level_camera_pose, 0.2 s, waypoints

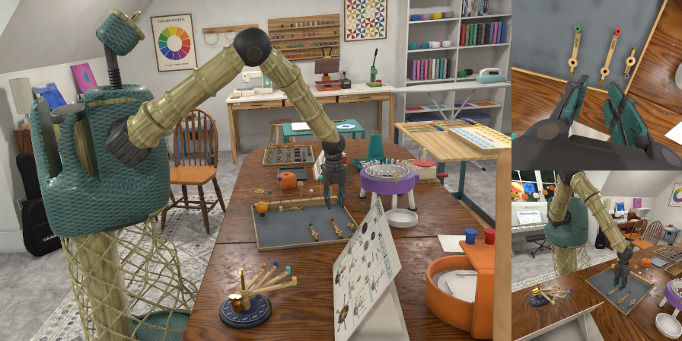R 254 645 1467, 0 100 0, 100 0 5, 36. Base. Camera 1560, -2 32 95, 100 8 0
R563661617500600500600500505036 B500500500

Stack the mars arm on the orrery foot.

R568680622501600500600499507036
